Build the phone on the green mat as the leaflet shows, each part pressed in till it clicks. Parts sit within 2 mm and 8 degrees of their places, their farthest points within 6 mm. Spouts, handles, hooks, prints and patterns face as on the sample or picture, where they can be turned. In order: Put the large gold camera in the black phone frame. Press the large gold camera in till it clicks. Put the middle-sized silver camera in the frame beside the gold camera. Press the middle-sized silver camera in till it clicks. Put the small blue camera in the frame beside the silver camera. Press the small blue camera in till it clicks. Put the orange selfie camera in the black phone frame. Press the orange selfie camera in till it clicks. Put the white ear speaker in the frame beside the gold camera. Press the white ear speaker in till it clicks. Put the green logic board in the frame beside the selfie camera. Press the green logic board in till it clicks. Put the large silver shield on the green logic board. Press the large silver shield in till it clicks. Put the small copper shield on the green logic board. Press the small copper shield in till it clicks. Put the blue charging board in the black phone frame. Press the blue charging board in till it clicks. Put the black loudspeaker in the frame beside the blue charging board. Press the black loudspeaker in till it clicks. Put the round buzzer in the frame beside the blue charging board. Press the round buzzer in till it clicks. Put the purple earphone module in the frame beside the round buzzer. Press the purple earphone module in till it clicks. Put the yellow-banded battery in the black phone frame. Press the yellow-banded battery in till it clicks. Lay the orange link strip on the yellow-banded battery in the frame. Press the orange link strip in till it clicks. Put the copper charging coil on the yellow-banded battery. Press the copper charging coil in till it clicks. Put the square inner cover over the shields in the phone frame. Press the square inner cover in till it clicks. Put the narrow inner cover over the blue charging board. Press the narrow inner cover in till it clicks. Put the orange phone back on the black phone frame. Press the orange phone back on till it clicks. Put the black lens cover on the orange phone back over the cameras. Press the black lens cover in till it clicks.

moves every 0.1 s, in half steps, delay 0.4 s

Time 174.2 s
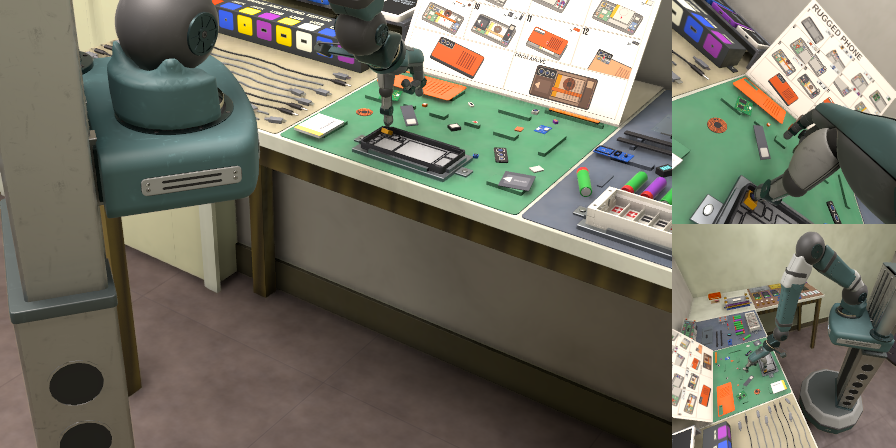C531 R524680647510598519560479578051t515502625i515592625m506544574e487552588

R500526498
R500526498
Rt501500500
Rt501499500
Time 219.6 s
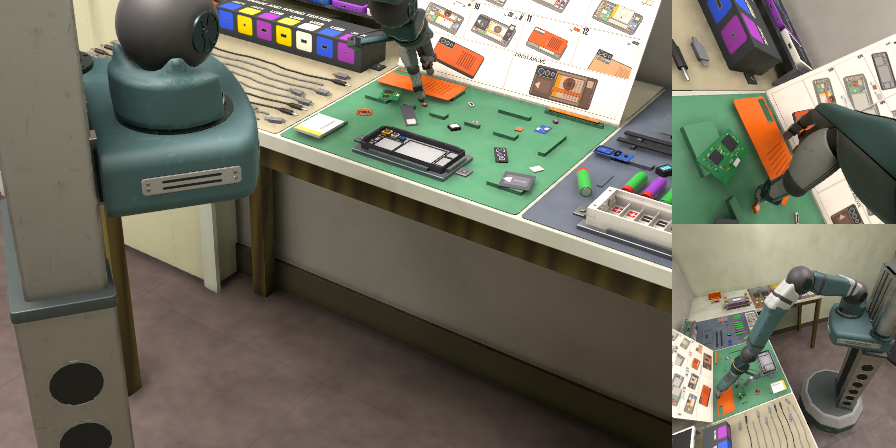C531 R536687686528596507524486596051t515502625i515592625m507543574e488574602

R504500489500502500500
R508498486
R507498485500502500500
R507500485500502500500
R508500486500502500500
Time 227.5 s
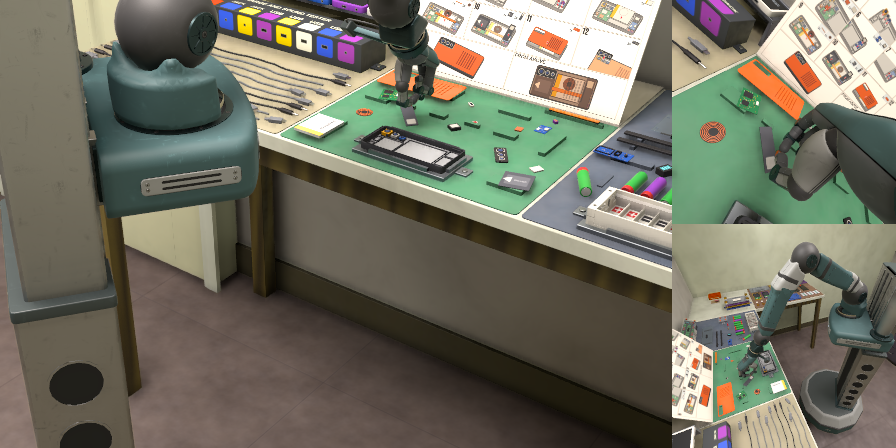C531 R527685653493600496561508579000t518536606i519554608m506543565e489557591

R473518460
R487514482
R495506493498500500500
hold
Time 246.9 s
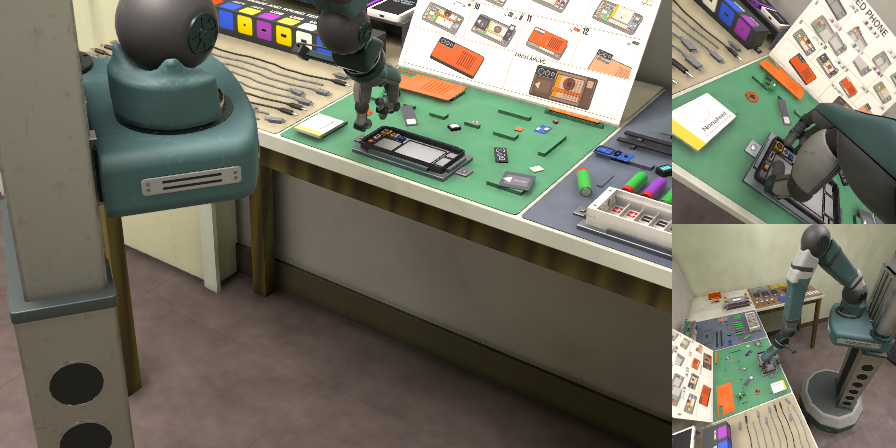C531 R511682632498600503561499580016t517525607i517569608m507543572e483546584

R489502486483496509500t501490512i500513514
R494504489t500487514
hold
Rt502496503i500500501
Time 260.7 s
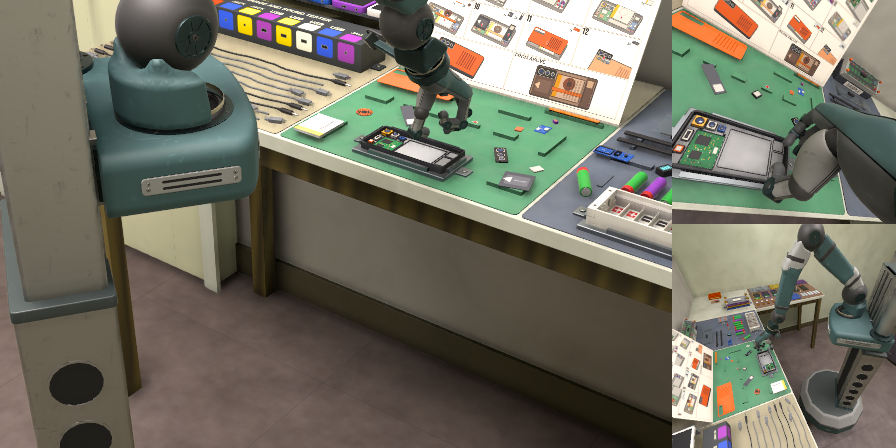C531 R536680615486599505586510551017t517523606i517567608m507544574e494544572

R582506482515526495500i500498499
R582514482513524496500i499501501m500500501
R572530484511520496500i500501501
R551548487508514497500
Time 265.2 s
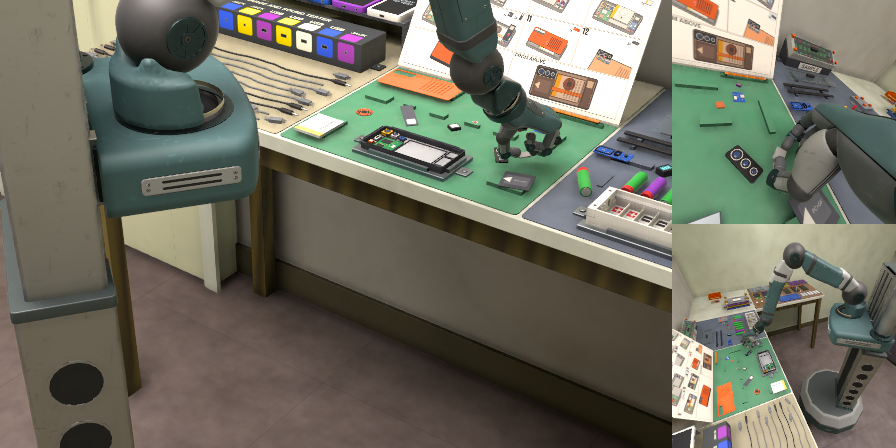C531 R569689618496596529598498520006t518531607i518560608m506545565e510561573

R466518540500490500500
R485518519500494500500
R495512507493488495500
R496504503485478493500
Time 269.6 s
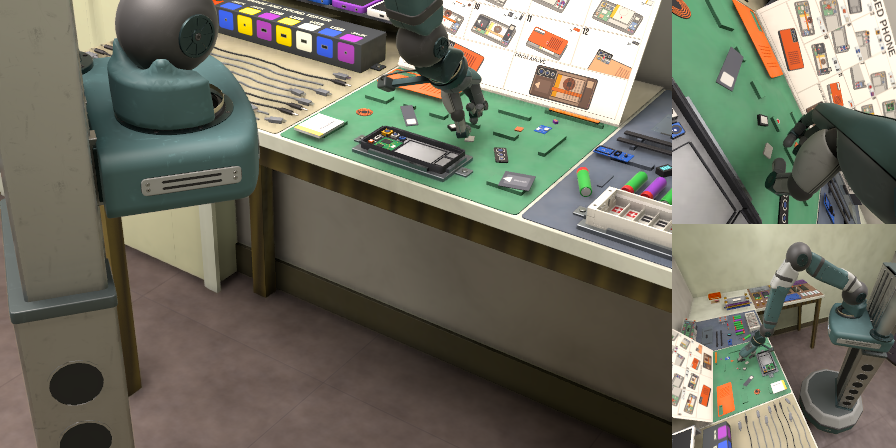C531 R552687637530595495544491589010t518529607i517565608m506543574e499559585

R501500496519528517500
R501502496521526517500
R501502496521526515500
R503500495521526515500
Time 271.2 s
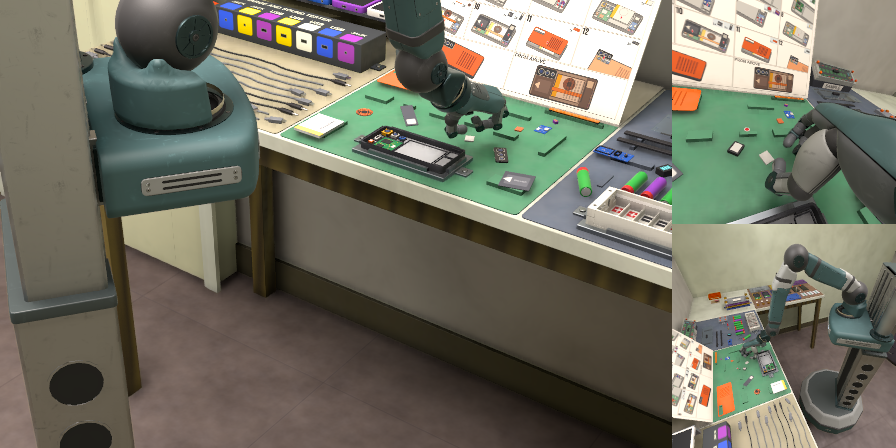C531 R551687635498590544597491524010t518529607i517565608m506543574e503561582

R499502496505506503500
hold
R500500500
R501502504498498500500
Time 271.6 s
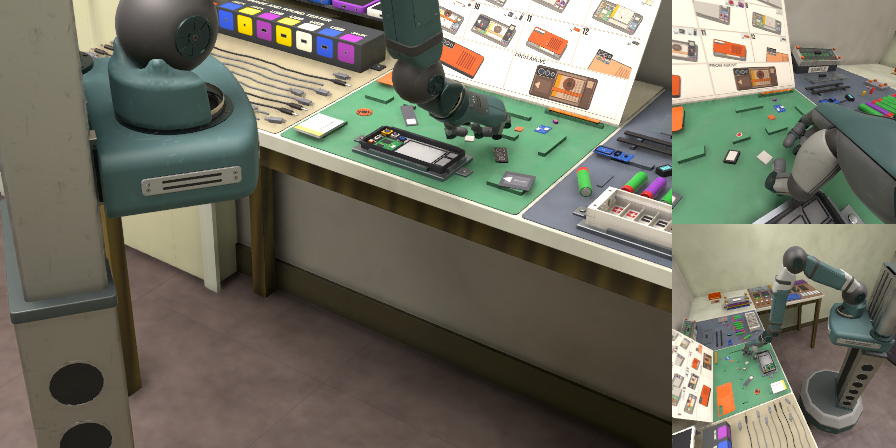C531 R551688634497582557600499507010t518529607i517565608m506543574e505563582

R498510523494492499500
R495516541492486499500
R496520535494490499500
R498518514
R498512500
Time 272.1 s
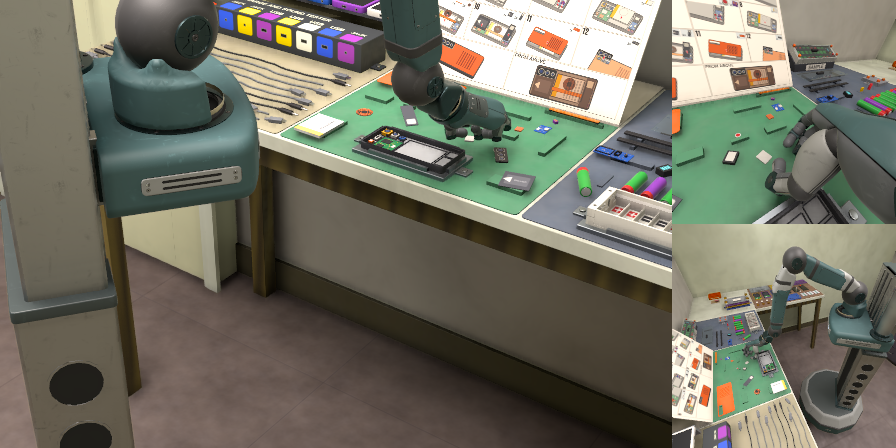C531 R551689634497582557600499506010t518529607i517565608m506543574e505563582

hold
hold
R500500500
Rt500503500i501495500
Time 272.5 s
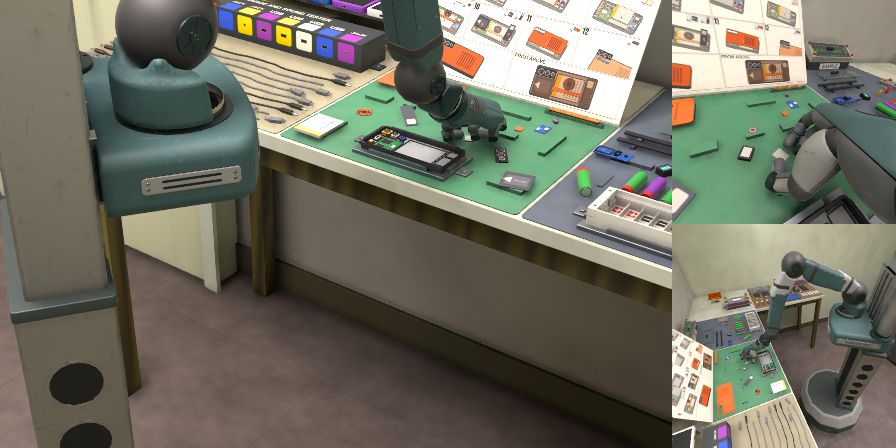C531 R551693639494584553599499513010t518529607i517565608m506543574e504567585

hold
Rt500503500i501495500
Rt500503500i500495500
Ri500495500
Rt500503500i501495500
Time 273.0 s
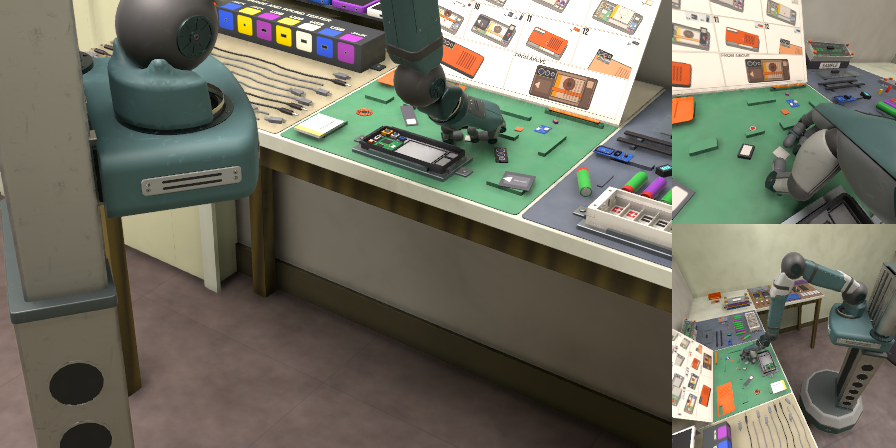C531 R551693639494584553599499513009t518530607i518564608m506543574e505567585

Rt500500499i500498499m500500499
Rt500502497i501497497m500500497
hold
Rt500505498i501496498m500500497
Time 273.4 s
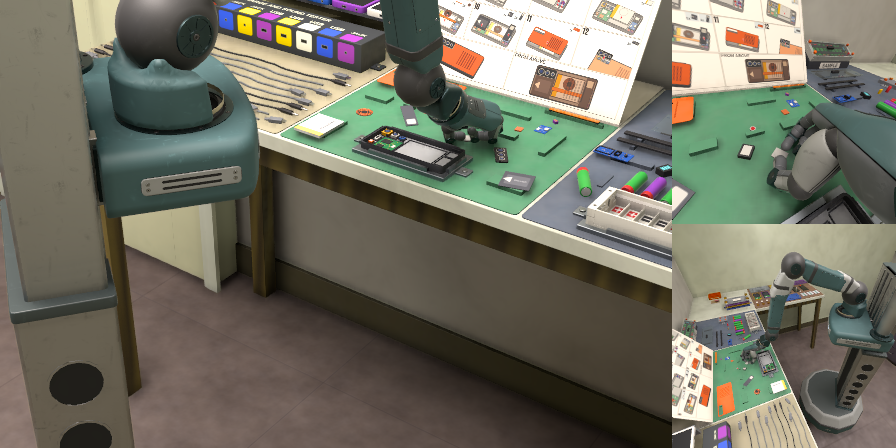C531 R551693639494584553599499513003t518533607i518559608m506543575e505567585

Rm500500497
Rt500502499i500496499m500500497
Rm500500497
R500500500498498498500
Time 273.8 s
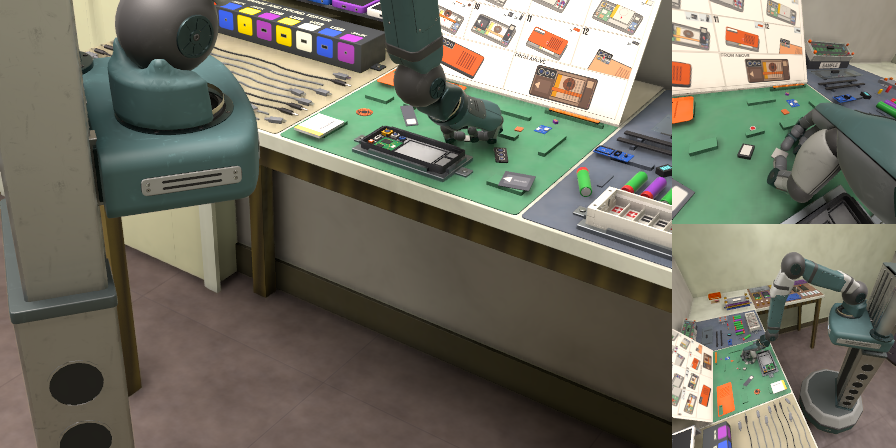C531 R551693639494584553599499513003t518533606i519558608m507543572e505567585

R500500500487490496500
R502500502477480494500
R502500502472474493500
R501500504474474492500
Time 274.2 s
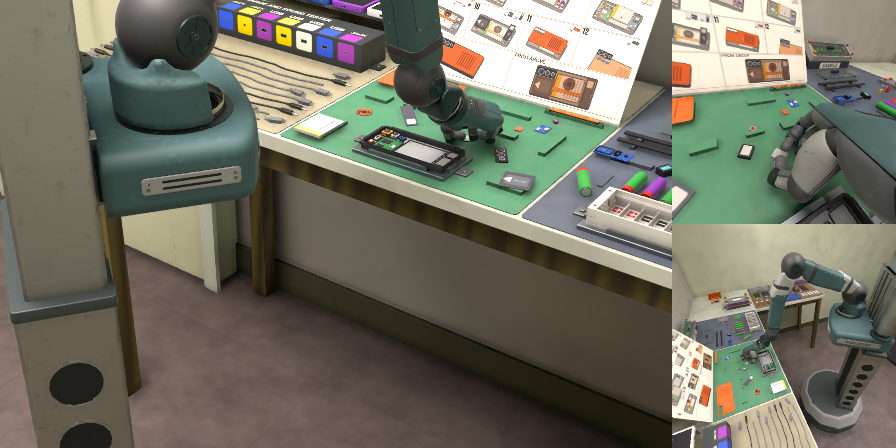C531 R551693639494584553599499513003t518533607i518558608m507544568e505567585

R501500504474472490500
R500500502476470488500
R500500502478470488500
R500500502480470487500
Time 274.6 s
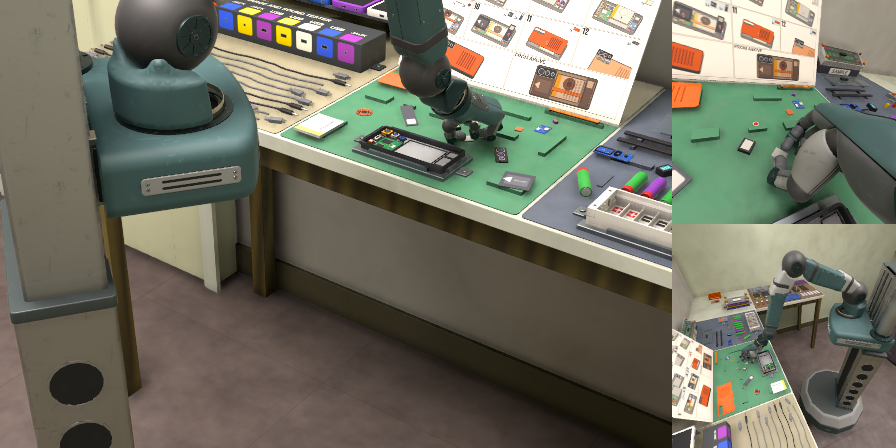C531 R551693639491591541597498525003t518533607i518558608m507544568e504566585

R500502502480470487500
R498502502481470485500
R498502502481468485500
R498500502483470485500
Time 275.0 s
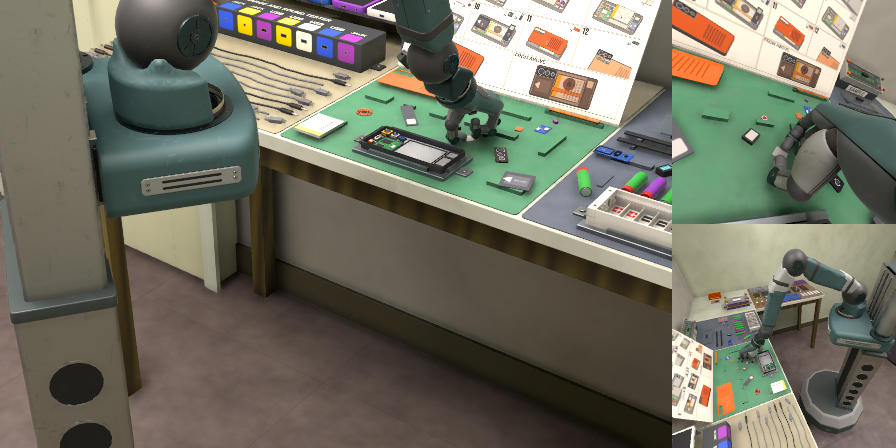C531 R551693639492597522589497545003t518533607i518558609m507544568e503565585

R500496502490482490500
R498488500
R495478497
R491472495500500500500
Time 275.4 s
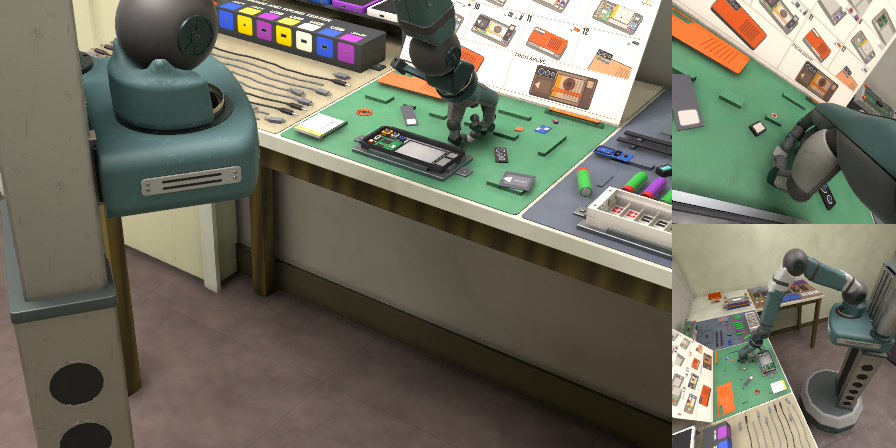C531 R551693639499600507577496564003t519533607i518558608m507544568e502564586

R493480495
hold
hold
hold
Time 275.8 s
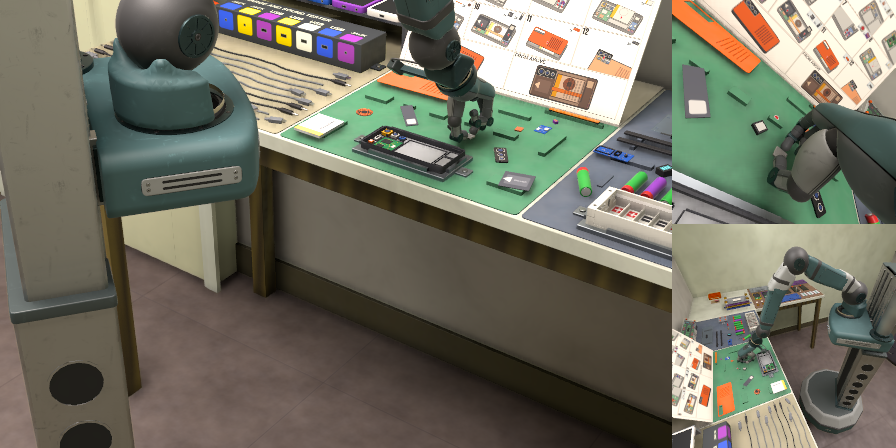C531 R551691638503600502571496570003t518533607i518558609m507544568e501562585

R471490495498496500500i501495497
R441480488498492500500t499503499m500501499
R416482482498488500500
R403492478496486501500i501495497m500500498
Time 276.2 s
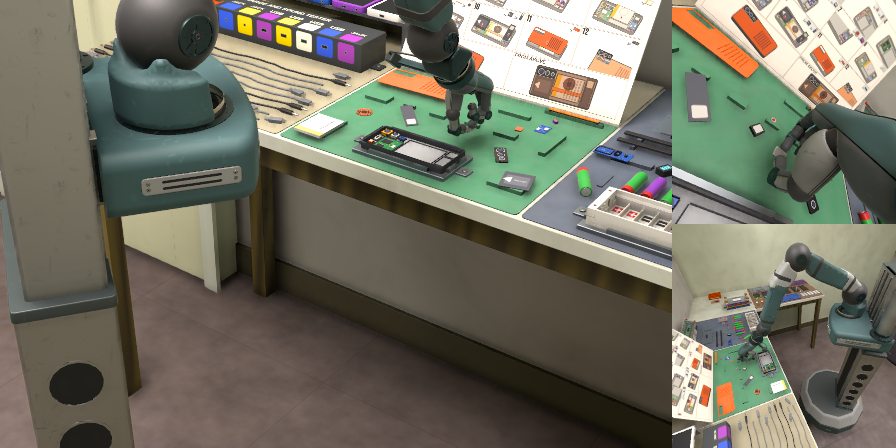C531 R550689638503600502571496570003t518533607i518558609m507544568e500560584

R397500477496484503500t500504498m500500498
R399502479496484503500
R422510485496486501500
R448516491498490500500
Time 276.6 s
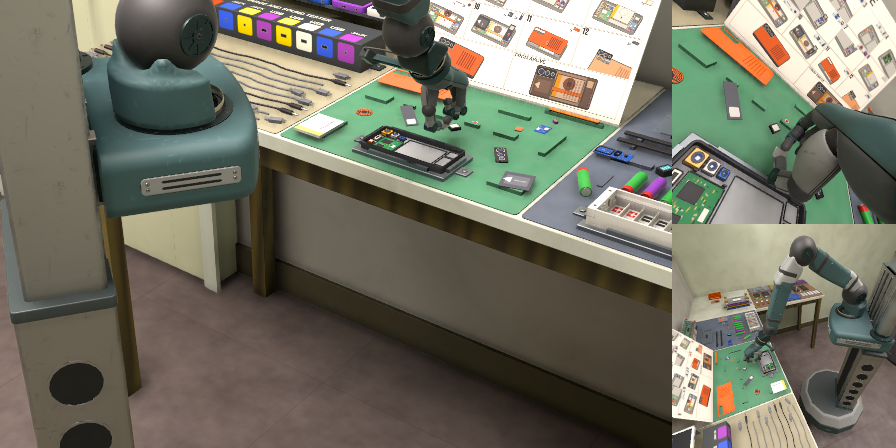C531 R537686635503600501567497575004t517532607i518558608m507544567e496555584

R473514496498496502500
hold
hold
hold
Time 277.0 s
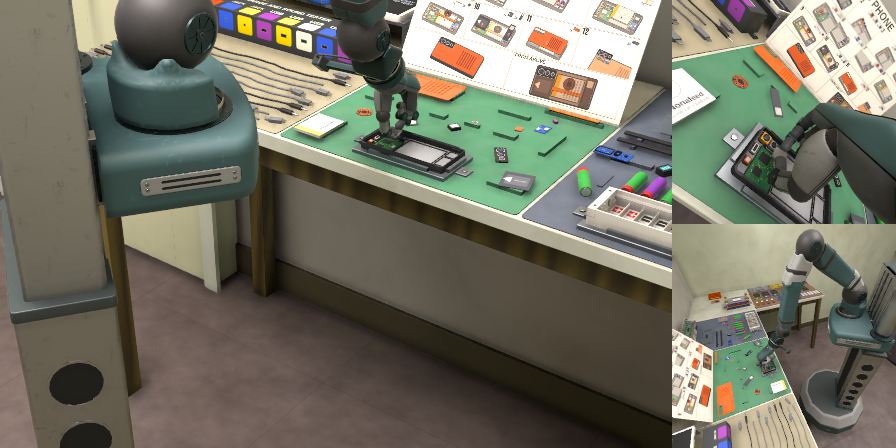C531 R519687631503600499558499581004t517532607i518558608m507544565e489550585

hold
hold
R502502502502502502500t500503498i501496499
R502504502502504502500m500500501
R502506500t500502498i500497499m500500502
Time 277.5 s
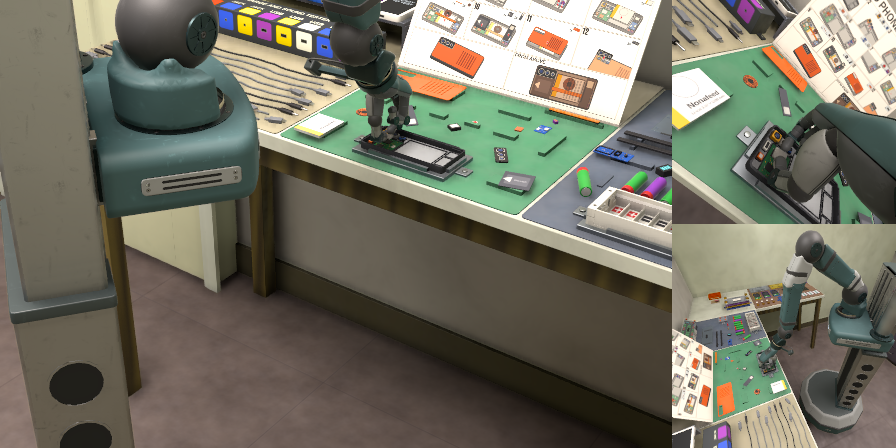C531 R517688631502600498558500582004t517532607i518558608m507544565e488551586

R502504500m500500503
hold
Rt500501499m500500502
Rm500499502
Ri501497498
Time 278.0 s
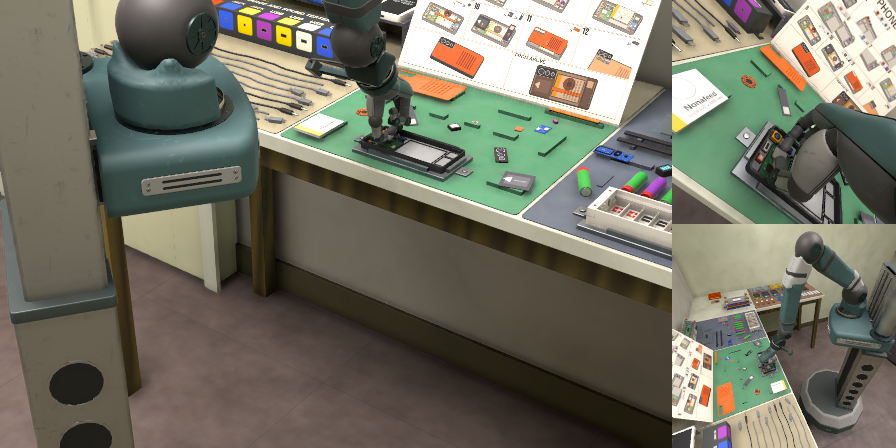C531 R517689631501600499559500581004t517532607i519558608m507544566e488551587

Ri500498499m500500501
Ri500499500m500501500
Rt500499500i500501500m500501499
Rt500496501i500503500
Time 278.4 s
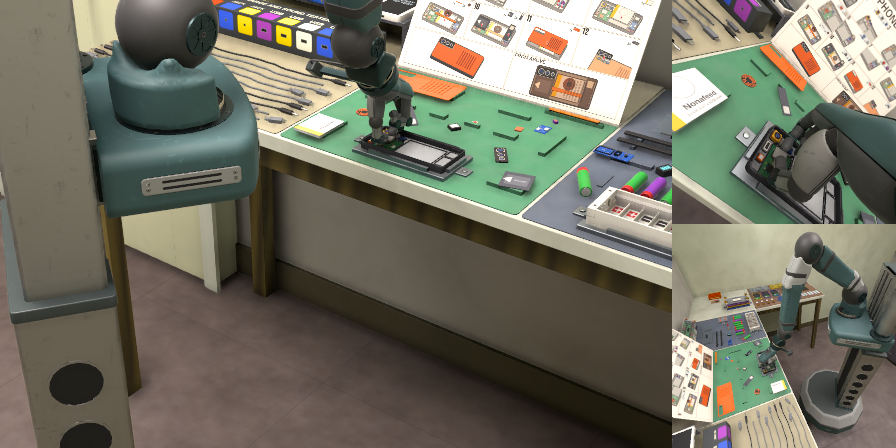C531 R517689631501600499559500581003t518533607i518558609m507544569e488552587

Ri500503500
Rt500500499i499504500m500499502
Rm500499504
R500494500i500501499m500500504
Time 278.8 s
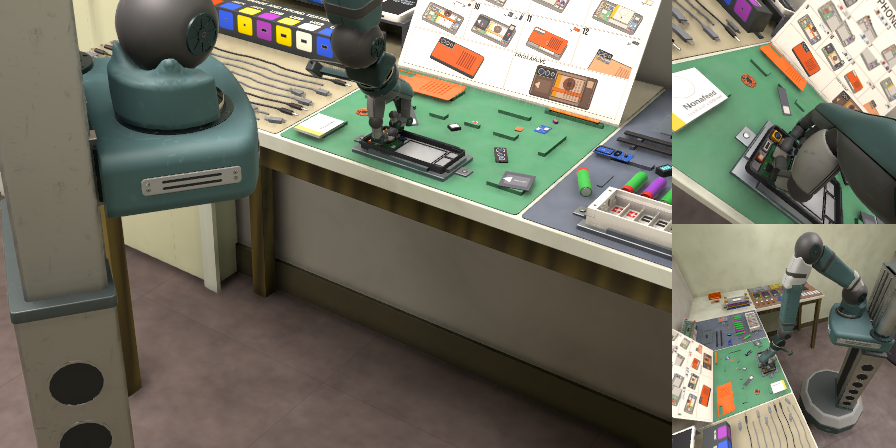C531 R517689631501600499559500581004t518533607i518558609m507544569e488552587

R500486498m500500503
R497476496
R495468493498502502500t499494500i499506500m499500502
R490470488497502505500t499492501i499508500
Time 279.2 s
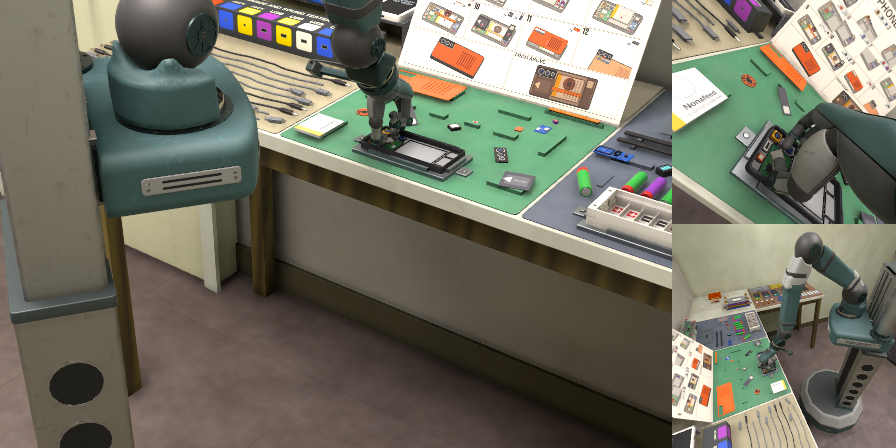C531 R517689631501600499559500581007t518531607i518562609m507543570e488552587

R487476482495500505500t499495500i499505500m500500501
R484484478493500505500t499491501i499509500
R484490478491500508500t499495500i499505500
R484492478488502510500t497488506i498512506
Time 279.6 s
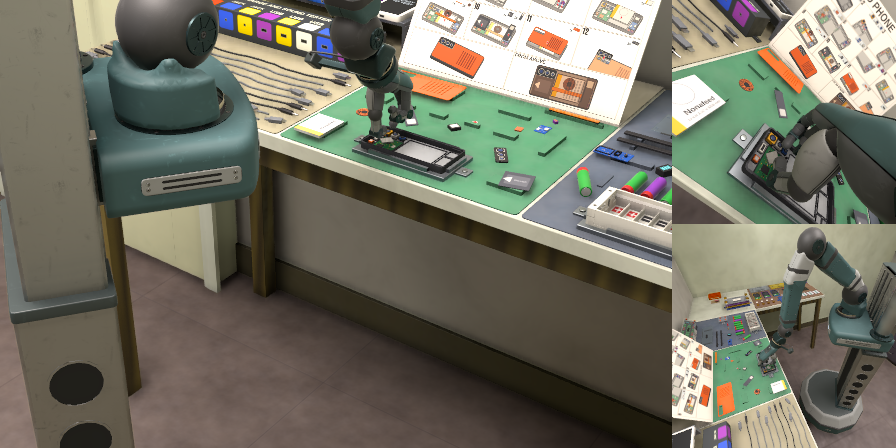C531 R517685630500600499559500580009t517530606i518564608m506543574e487548584

R486492480484502513500t499496500i499505500
R487496482484500513500t500493508i499511512
R487502484488500510500t501490513i500509514
Rt500489513
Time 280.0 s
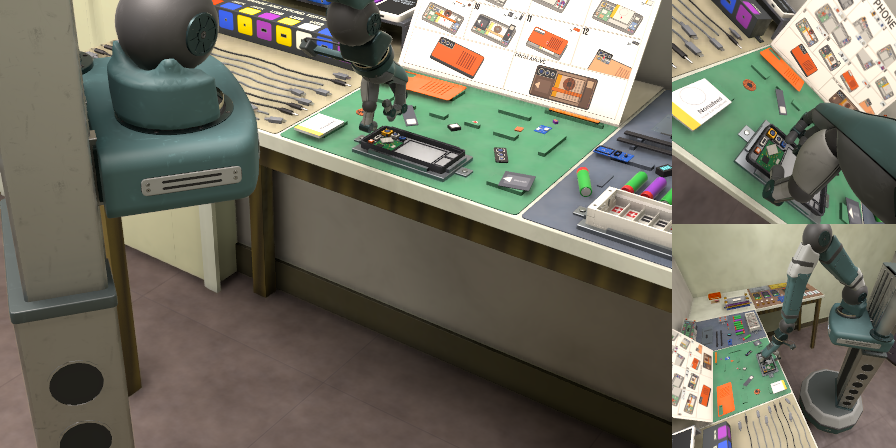C531 R514681626496600494560507580024t516520607i516574608m506543575e484543581

Rt501493507i501504504
hold
R500500498t501499501
R502500500t500498500
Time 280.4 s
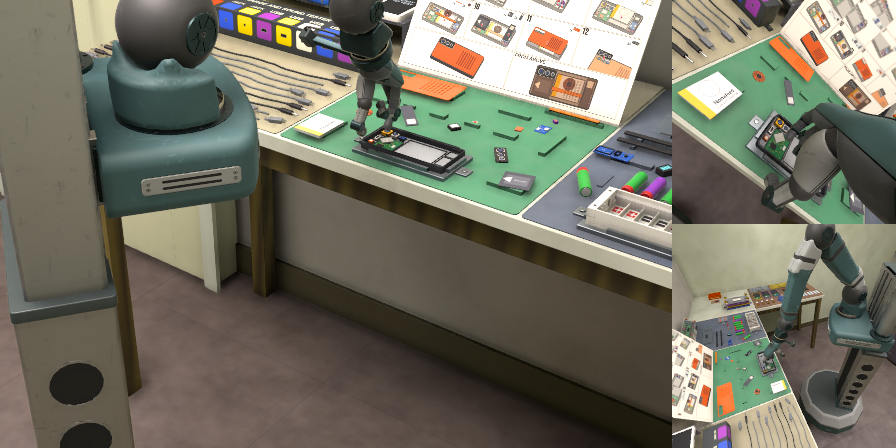C531 R510680622488598484559520578040t516510617i515587621m506543575e483541579

R509500503500502500500t499498500
R515502506
R515508507t499500500
R513512506500502500500
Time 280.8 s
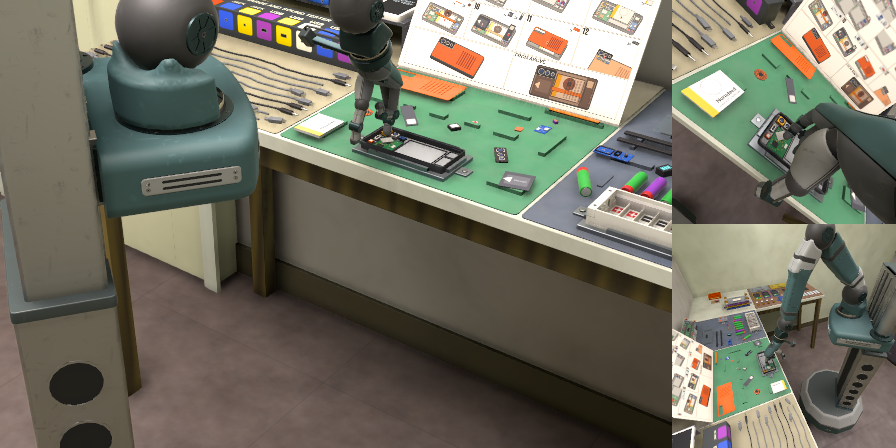C531 R510680622488598484559521578049t516503624i515591625m506543575e483541579

hold
hold
hold
R502504500
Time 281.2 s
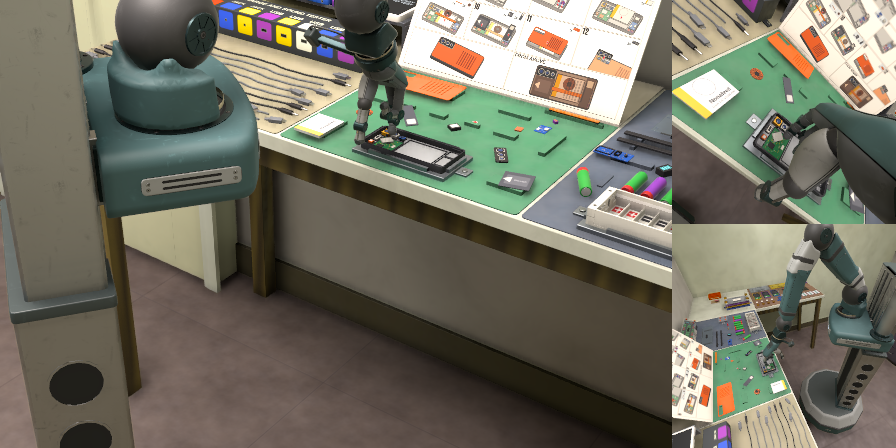C531 R512681623487598484560521577051t515502624i515591625m506543575e484542580

R502510502
hold
hold
R499500496
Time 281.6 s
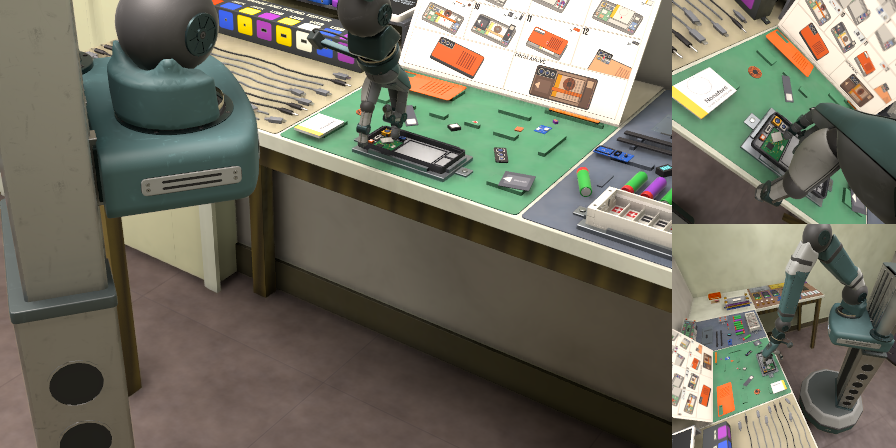C531 R513682623487598484560521577050t515502624i515591625m506543575e485543580

R499500492
R497500492
R497500494
R497500494
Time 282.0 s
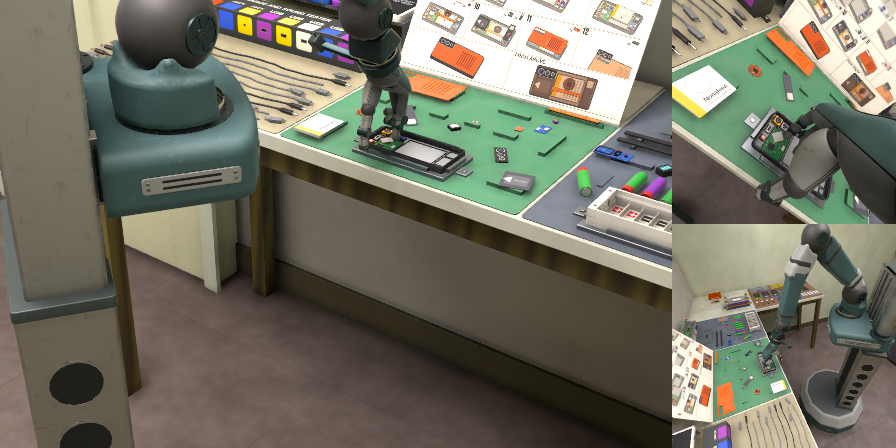C531 R513683623487598484560521577050t515502624i515591625m506543575e485544581

R497500494
R497500494
R497500492
R497500492
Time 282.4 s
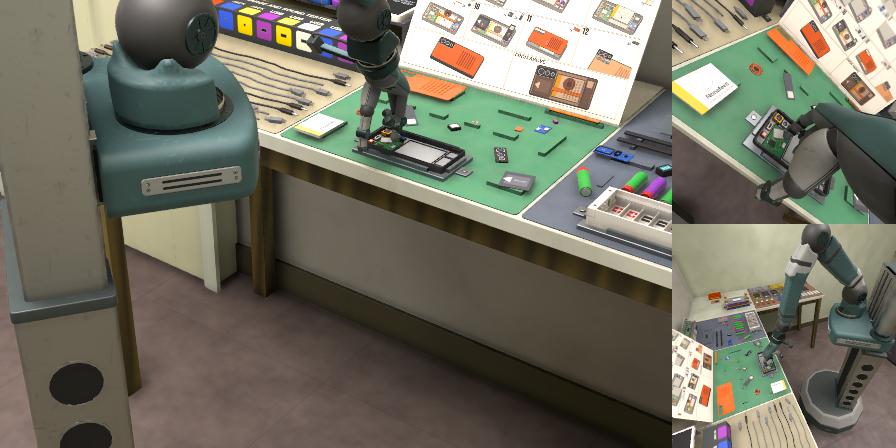C531 R513683622487598484561521577050t515502624i515591625m506543575e485544581

R495500495
R495500497
R493498497
R493498497
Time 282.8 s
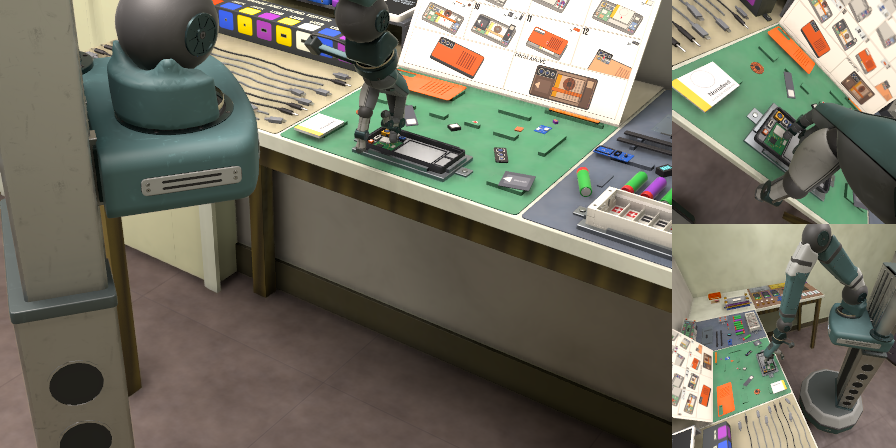C531 R512683621487598484561521577050t515502624i515591625m506543575e485543580

R495500497
hold
hold
hold
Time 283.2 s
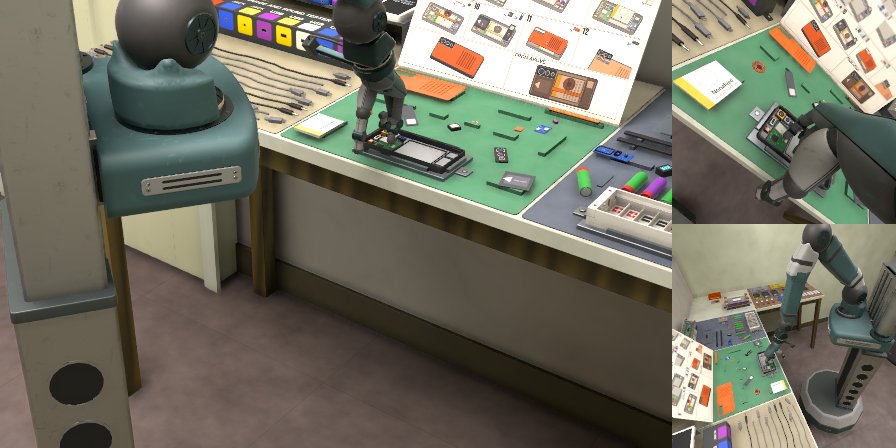C531 R511683620487598484561521577050t515502624i515591625m506543575e485543580

hold
R502498502
R506492501
R506486499
R504488499
hold
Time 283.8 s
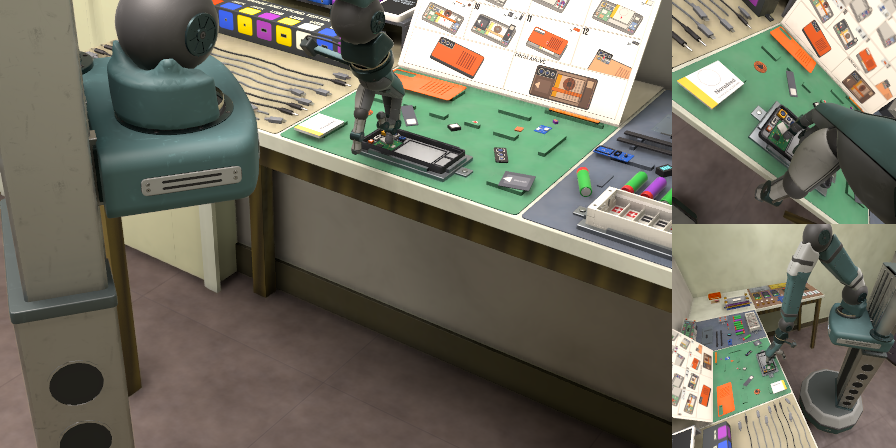C531 R511683619487598484560521577050t515502624i515591625m506543575e485543580

hold
hold
R493496507
R488494512500496500500
